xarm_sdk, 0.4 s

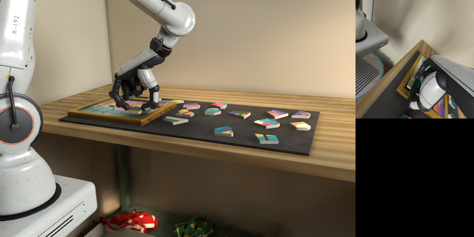R 454 -68 40, 0 0 -100, -6 100 0, 23, tips 24 36 155, 24 97 156, 9 64 90, -14 60 80, -31 60 72. Camera -384 -570 309, 88 38 -29, 39 -92 -3
arm.set_servo_cartesian([454.2, -68.1, 39.6, -179.8, 0.2, -176.5])
arm.set_gripper_position(143)
arm.move_thumb(24.2, 36.4, 154.6)
arm.move_index(23.7, 97.4, 156.4)
arm.move_middle(8.8, 63.9, 89.7)
arm.move_ring(-14.4, 60.2, 79.9)
arm.move_little(-31.1, 59.7, 72.1)

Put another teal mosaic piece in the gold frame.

arm.set_servo_cartesian([454.2, -68.5, 37.2, -180.1, -0.1, -176.5])
arm.set_gripper_position(47)
arm.move_thumb(24.8, 45.4, 151.7)
arm.move_index(24.6, 90.0, 153.3)
arm.move_middle(8.8, 64.0, 89.7)
arm.move_ring(-14.7, 60.6, 79.7)
arm.move_little(-30.3, 59.0, 72.8)
